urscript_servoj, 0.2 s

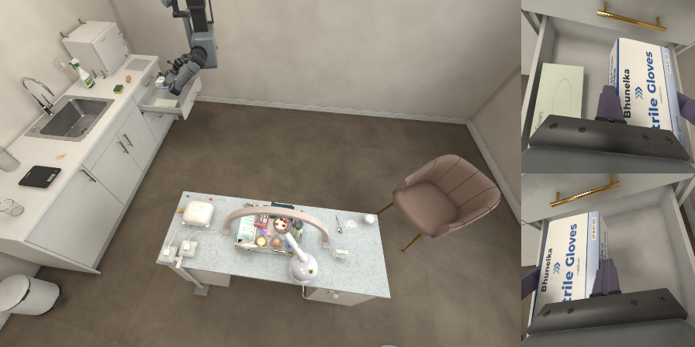R joints -13 43 -18 118 -11 -54 -114, 461 -294 831, 66 -2 -75, -17 -98 -12, 0. L joints 46 6 -83 82 -19 -56 -91, 500 -159 831, 58 -33 -74, -38 -92 12, 0. Torso joints 445. Base. Camera -248 2060 2246, -6 -58 -82, -99 11 0
servoj([-0.2236, 0.7437, -0.3067, 2.0560, -0.1910, -0.9392, -1.9914]) # right
rq_move(255) # right
servoj([0.7998, 0.1039, -1.4489, 1.4390, -0.3347, -0.9857, -1.5826]) # left
rq_move(255) # left
set_torso([0.445])
set_base([0.000, 0.000, 0.0000])

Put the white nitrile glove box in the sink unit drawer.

servoj([-0.2145, 0.7273, -0.3994, 1.9607, -0.0628, -0.8351, -2.0902]) # right
rq_move(254) # right
servoj([0.7891, 0.0913, -1.5507, 1.3635, -0.2050, -0.9198, -1.5870]) # left
